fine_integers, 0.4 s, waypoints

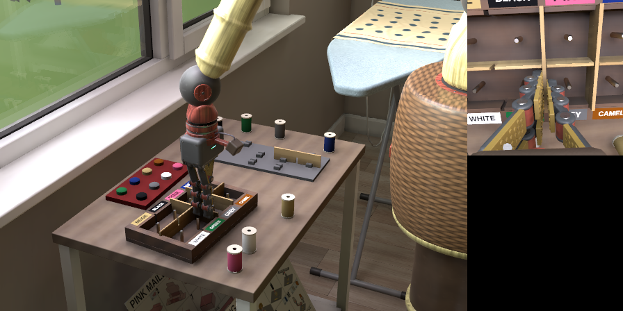R 519 344 790, -1 -1 -100, -10 -99 1, 3. Camera -85 1468 1541, 39 -81 -44, -90 -43 -1
51932,34398,78974,31295,-1566,-80,293

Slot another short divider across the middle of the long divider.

51922,34424,78889,31293,-1564,-55,2000
